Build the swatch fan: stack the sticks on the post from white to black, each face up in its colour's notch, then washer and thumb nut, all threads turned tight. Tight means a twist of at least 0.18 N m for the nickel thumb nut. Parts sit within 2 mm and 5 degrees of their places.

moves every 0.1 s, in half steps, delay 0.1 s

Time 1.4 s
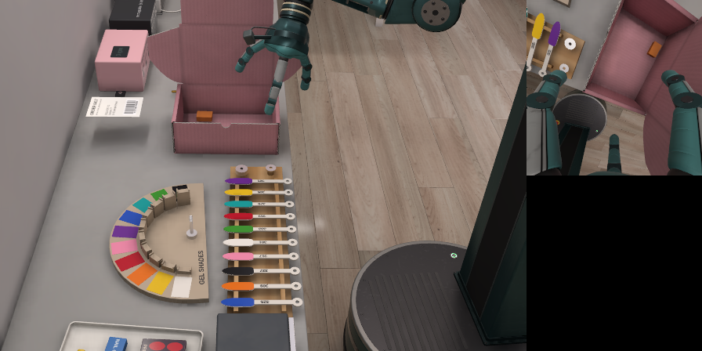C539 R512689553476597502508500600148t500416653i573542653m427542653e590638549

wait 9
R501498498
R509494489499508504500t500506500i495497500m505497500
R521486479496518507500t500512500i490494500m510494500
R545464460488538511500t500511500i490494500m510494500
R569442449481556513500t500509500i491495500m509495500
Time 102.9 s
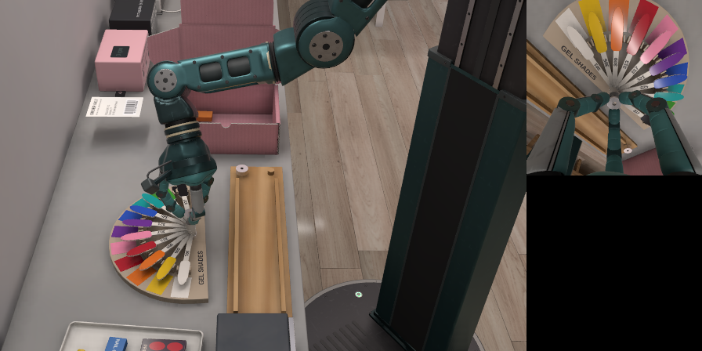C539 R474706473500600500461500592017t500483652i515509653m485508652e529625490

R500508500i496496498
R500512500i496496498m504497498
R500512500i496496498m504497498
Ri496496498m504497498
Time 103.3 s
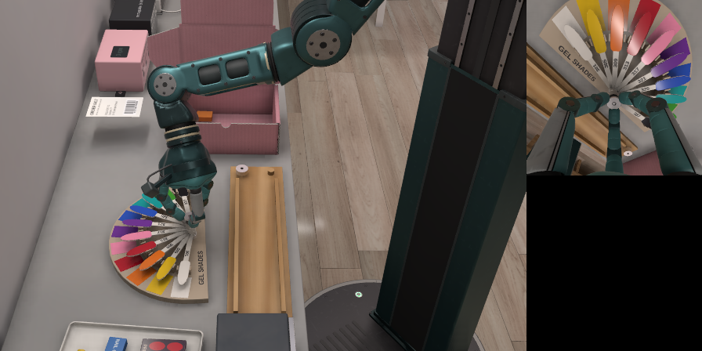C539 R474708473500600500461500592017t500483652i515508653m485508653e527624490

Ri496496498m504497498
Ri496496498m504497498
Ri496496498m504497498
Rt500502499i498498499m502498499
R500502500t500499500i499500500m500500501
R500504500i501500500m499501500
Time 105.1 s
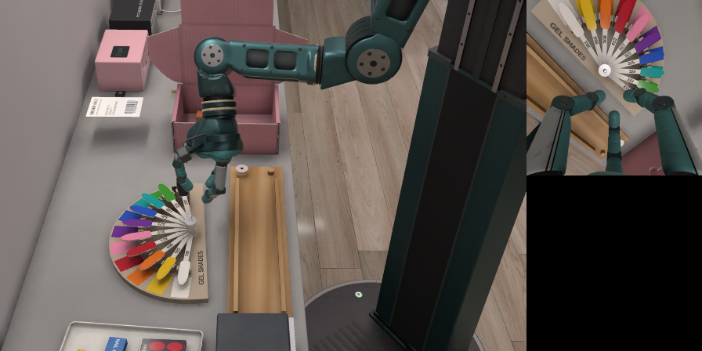C539 R480700486473596498459490591032t500476652i521512653m479512652e550634494

R546504593513494506500
R542514595512494486500
R539532595508494473500
R534546586502494464500
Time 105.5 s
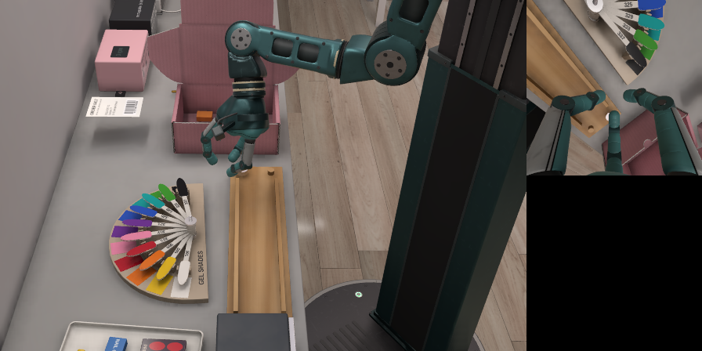C539 R490702507473596504455484588032t500476652i521512653m479512652e560636496

R527554569497496460500
R519548548495496466500
R509530524496498480500
R503512505498500490500
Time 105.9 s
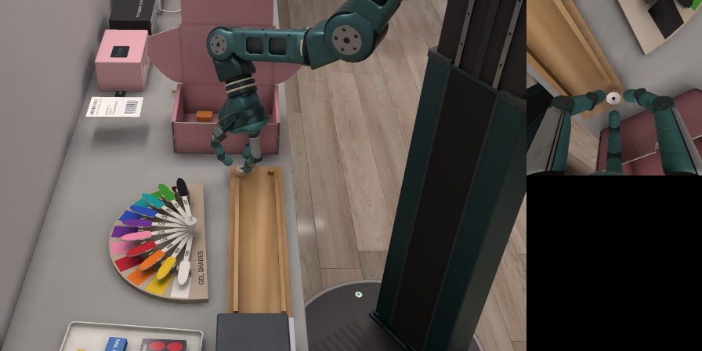C539 R496713520498600500449498586032t500476652i521512653m479512652e544631506

hold
R501500498
hold
hold
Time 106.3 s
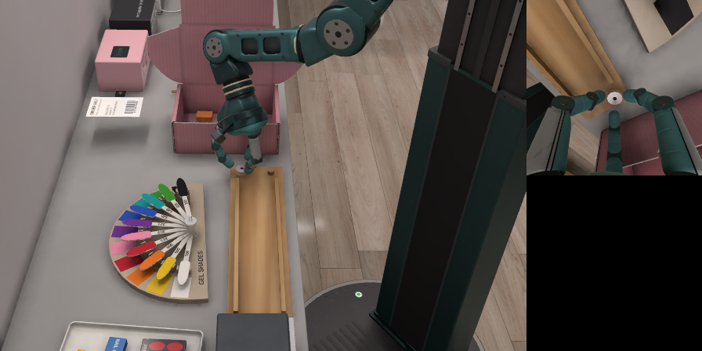C539 R497714520500600500450500586032t500476652i521512653m479512652e541629508

R499508502
R500514500
R500518500
R500518500
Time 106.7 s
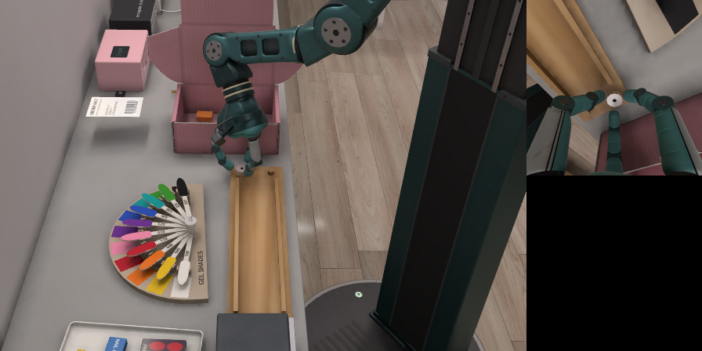C539 R497716520500600500450500586032t500476652i521512653m479512652e540629508

R500514500
R499508502
R499504502
hold
